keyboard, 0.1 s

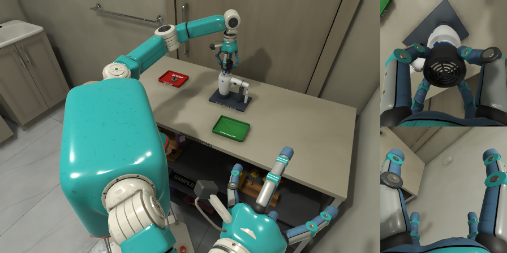R 134 327 204, 62 7 78, 78 -13 -61, 126, tips 0 -73 123, 72 0 123, 0 72 123, -72 0 123. L 177 588 1070, 1 100 1, -91 0 41, 51, tips 0 34 122, 32 0 123, 0 -31 123, -33 0 123. Base. Camera 796, -1 69 73, 100 1 0

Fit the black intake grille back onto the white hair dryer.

L> a1 f4 w1 q3 x15 index 0 -1 0 ring 0 -1 0
